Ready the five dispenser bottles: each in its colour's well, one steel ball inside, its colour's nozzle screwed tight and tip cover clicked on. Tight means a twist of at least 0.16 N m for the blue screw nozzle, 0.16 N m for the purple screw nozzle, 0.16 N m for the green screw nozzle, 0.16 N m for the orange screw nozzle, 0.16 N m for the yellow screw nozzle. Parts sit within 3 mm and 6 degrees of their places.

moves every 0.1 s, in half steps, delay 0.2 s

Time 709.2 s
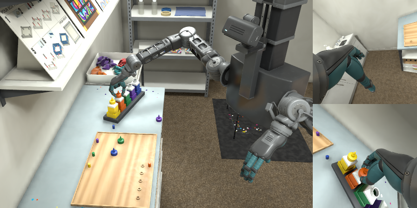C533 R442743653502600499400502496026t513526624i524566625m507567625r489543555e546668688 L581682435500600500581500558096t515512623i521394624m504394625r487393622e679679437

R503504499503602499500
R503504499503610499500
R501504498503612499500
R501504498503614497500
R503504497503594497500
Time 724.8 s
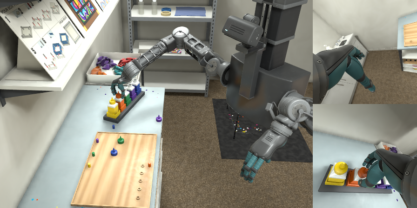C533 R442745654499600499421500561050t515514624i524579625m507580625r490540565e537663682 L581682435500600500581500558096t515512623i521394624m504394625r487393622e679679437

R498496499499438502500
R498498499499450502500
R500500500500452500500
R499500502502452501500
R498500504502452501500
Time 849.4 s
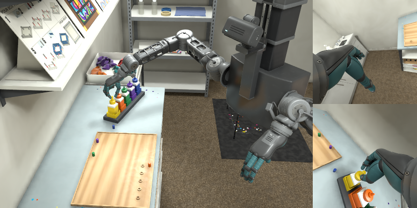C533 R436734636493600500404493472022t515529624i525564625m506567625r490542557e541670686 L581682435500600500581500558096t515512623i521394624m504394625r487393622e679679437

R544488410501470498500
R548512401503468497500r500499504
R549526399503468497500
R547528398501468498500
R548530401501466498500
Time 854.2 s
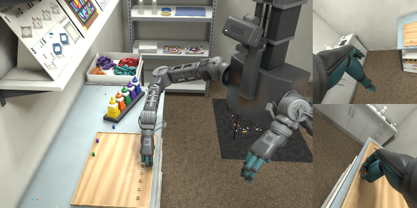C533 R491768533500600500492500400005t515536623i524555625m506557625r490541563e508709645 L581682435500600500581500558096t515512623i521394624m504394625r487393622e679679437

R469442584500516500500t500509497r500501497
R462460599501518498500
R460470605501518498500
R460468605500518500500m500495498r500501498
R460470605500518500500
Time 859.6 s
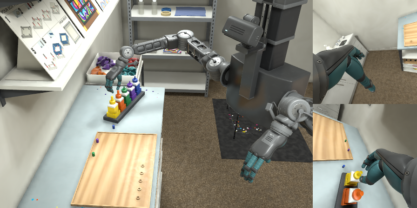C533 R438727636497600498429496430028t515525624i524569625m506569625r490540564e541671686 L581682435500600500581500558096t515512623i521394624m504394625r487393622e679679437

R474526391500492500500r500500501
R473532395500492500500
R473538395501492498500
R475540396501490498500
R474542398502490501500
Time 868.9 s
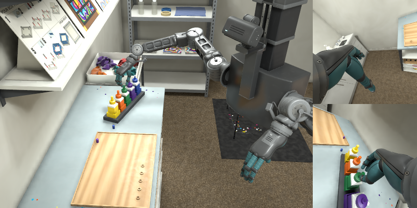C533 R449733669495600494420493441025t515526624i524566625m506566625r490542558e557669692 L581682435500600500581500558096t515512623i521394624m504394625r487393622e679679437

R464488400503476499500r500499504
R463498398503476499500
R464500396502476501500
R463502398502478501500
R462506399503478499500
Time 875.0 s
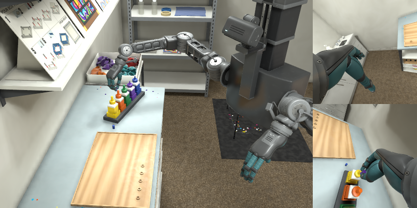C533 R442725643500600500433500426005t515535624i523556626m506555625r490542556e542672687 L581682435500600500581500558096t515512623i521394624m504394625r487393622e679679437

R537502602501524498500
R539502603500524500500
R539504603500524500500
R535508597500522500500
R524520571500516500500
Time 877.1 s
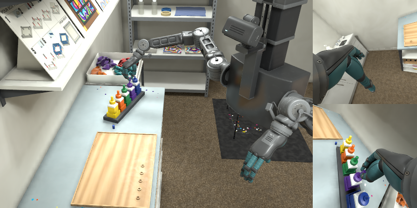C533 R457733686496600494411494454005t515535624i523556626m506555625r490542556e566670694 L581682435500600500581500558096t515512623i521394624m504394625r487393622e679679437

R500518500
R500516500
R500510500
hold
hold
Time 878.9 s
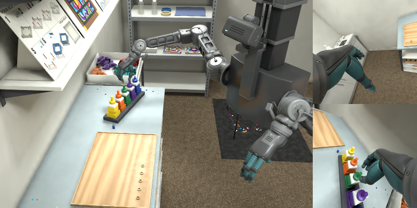C533 R452727668498600496412496452028t515526624i524569626m506568625r490540565e561665692 L581682435500600500581500558096t515512623i521394624m504394625r487393622e678679437

R470500396
R468500395501498498500
R469500394501498498500
R468500395503498499500
R471504399503498499500
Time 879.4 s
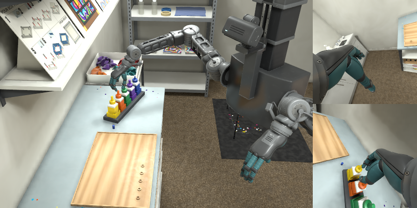C533 R444727640499600498413498451028t515526624i524569626m506568625r490541566e548665688 L581682435500600500581500558096t515512623i521394624m504394625r487393622e678679437

R475524411503498499500
R478550428
R488580456
R495600481
R499608497
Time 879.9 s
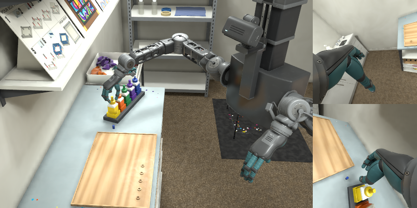C533 R438731616500600500413500450028t515526624i524569626m506568625r490541566e532675681 L581682435500600500581500558096t515512623i521394624m504394625r487393622e678679437

R499604502
R502586501
R502562501
R500534500
R498514499
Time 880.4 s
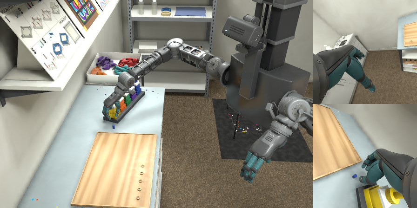C533 R437757614500600500413500450028t515526624i524569626m506568625r490541566e527681678 L581682435500600500581500558096t515512623i521394624m504394625r487393622e678679437

hold
hold
hold
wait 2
R502520494
R502542490
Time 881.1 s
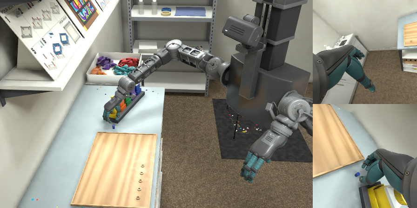C533 R437762614500600500413500450028t515526624i524569626m506568625r490541566e526683677 L581682435500600500581500558096t515512623i521394624m504394625r487393622e679679437

R502552490
R500544496t500504500i500494499m500496500
R500528500
R499512502t500504500i500495500m500496500
Rt500504500i500496500m500496500
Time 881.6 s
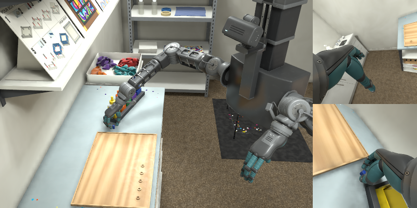C533 R438771612500600500413500450024t515528624i524565625m506566625r490541566e524686675 L581682435500600500581500558096t515512623i521394624m504394625r487393622e679679437

Ri500496500m500496500
Rt500503500i500495500m500496500
Rt500504500i500496500m500495500
Ri500496500m500496500
Rt499504500i500495500m500495500
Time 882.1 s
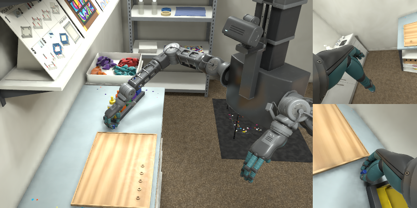C533 R438772612500600500413500450012t516533624i524558625m506560625r490541566e524687675 L581682435500600500581500558096t515512623i521394624m504394625r487393622e679679437

Rt499499500i500495500m501500500
Rt500502499i500499499m500499499
Rt501507498i499499499m500497498r500500499
Rt502512497i499498499m499495498r500500497
R500496500t501509497i499498499m500496498
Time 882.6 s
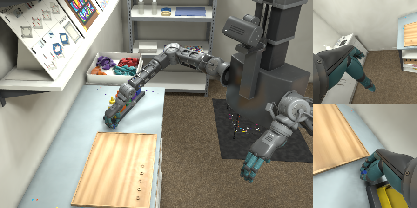C533 R438772612500600500413500450008t515533624i524554625m506558625r490541566e524687675 L581682435500600500581500558096t515512623i521394624m504394625r487393622e679679437

R500476500t501507498i499497499r500500497
R500448500i499496498r500500497
R498418499
R500400500r500501497
R500392500
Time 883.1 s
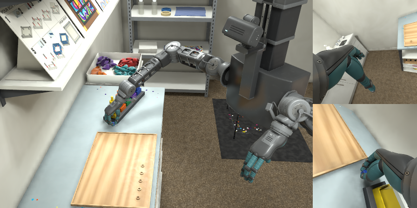C533 R438765612500600500413500450006t516536624i524555625m506558625r490541561e525685676 L581682435500600500581500558096t515512623i521394624m504394625r487393622e679679437

R502390501
R502390505r500501497
R505396515
R511414540501502498500
R521438568501504498500e546458524
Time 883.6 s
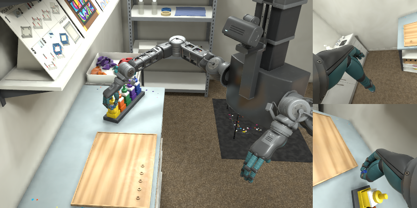C533 R438737613500600500413500450006t516536624i524555625m506557625r490542557e530677680 L581682435500600500581500558096t515512623i521394624m504394625r487393622e679679437

R528464592500506500500e562452528
R531484602500508500500e568458529
R532496605500508500500e566462524
R533500603500506500500
R534502605500506500500
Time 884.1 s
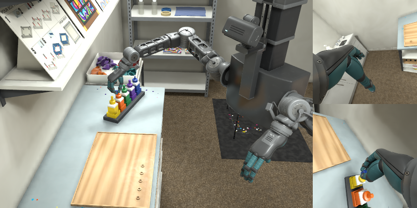C533 R444725633500600500411500454006t516536624i524555625m506557625r490542556e542666686 L581682435500600500581500558096t515512623i521394624m504394625r487393622e679679437

R532500605500508500500
R532500605501508498500
R532500605501508498500
R534502605500508500500t500508498i499498500r500501500
R534502605500506500500
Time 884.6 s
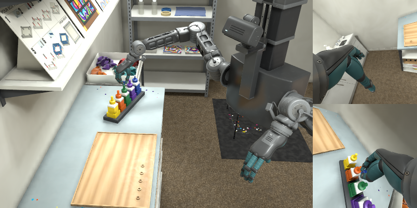C533 R452725661500600500408500460006t516536624i524555625m506557625r490542556e558660691 L581682435500600500581500558096t515512623i521394624m504394625r487393622e679679437

R532500605501506498500
R532500605501508498500
R532504605500508500500i499496498m499495498
R532508598500506500500
R523520573500504500500t501508497
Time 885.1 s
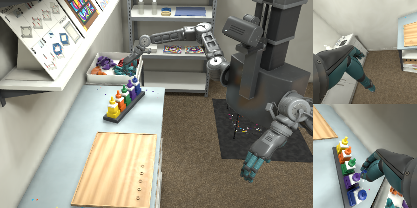C533 R459725688500600500406500466006t515536624i523556626m506558625r490543556e569663693 L581682435500600500581500558096t515512623i521394624m504394625r487393622e679679437

R514528545
R505522519503502499500
R501510507
hold
hold
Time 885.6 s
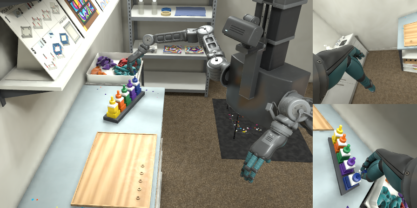C533 R463730702500600501405501469005t515536624i523555625m505557625r490543556e572667694 L581682435500600500581500558096t515512623i521394624m504394625r487393622e679679437

R500500500
R500500500499500502500
hold
hold
hold
R502506501498500504500
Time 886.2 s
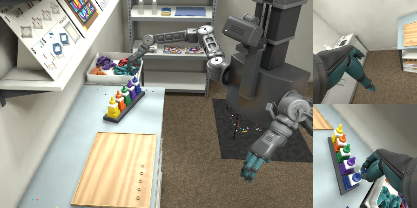C533 R463730702500600500405500469005t515536624i523555625m505557625r490543556e572667694 L581682435500600500581500558096t515512623i521394624m504394625r487393622e679679437

R504514500495500507500
R506518500495500507500
R504516500498500506500
R502516501498500504500
R500516500
R500516500
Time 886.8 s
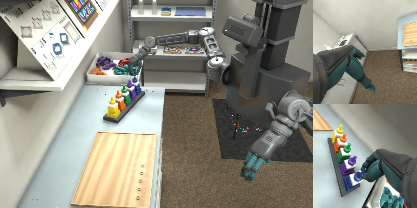C533 R464733702495600498405495469005t515536624i523555625m505557625r490543556e575670695 L581682435500600500581500558096t515512623i521394624m504394625r487393622e679679437

R500516500
R500516500
R500516500
hold
hold
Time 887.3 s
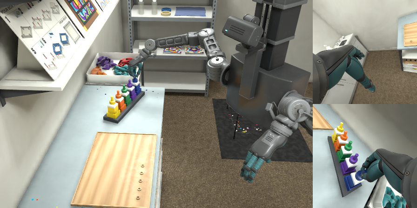C533 R464737702495600497405494469005t515536624i523555625m505557625r490543556e574672695 L581682435500600500581500558096t515512623i521394624m504394625r487393622e679679437

Rt500509498i499495499m500494498
hold
Rt500507498i500496499m500496499
Rt500502499i500499499m500499499
Rt500499500i500502500m500501500
R502502501t500497500i500504500m500503500
R502498501t500495500i500505500m500505500
R500480500t500490500i501513500m500510500r500498504
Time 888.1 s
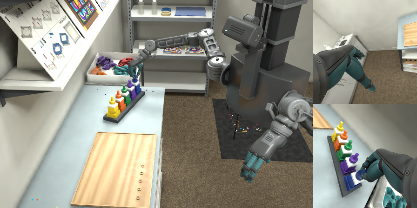C533 R464738702495600497405494469007t515535624i524556625m505558625r490543556e574672695 L581682435500600500581500558096t515512623i521394624m504394625r487393622e679679437

R501460498t500492500i500510500r500499505
R507438494501500498500m501505500r500499505
R516426487502500496500r500499505
R525424478502500494500r500499504e528452490
R531430474503500493500r500499504
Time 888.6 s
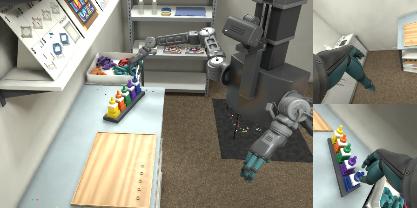C533 R465731702495600498405495469028t515526624i524568625m506569625r490542561e576669695 L581682435500600500581500558096t515512623i521394624m504394625r487393622e679679437

R527444477
R520460483502500496500
R511480489
R504492495
R500498500
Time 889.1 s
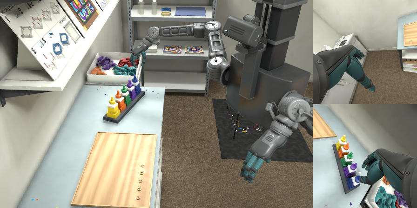C533 R471715697500600500405500469029t515525624i524568625m506569625r490540566e582660693 L581682435500600500581500558096t515512623i521394624m504394625r487393622e679679437

hold
R500500500
hold
hold
hold
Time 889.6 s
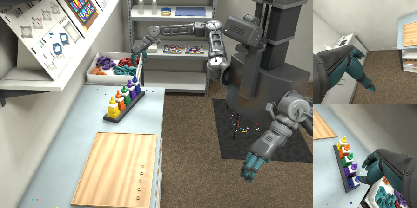C533 R472714696500600500405500469029t515525624i524568625m506569625r490540566e583659693 L581682435500600500581500558096t515512623i521394624m504394625r487393622e679679437

hold
hold
hold
hold
hold
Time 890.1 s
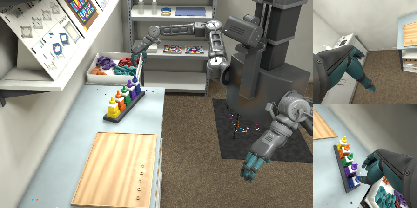C533 R472714696500600500405500469029t515525624i524568625m506569625r490540566e583659693 L581682435500600500581500558096t515512623i521394624m504394625r487393622e679679437

done
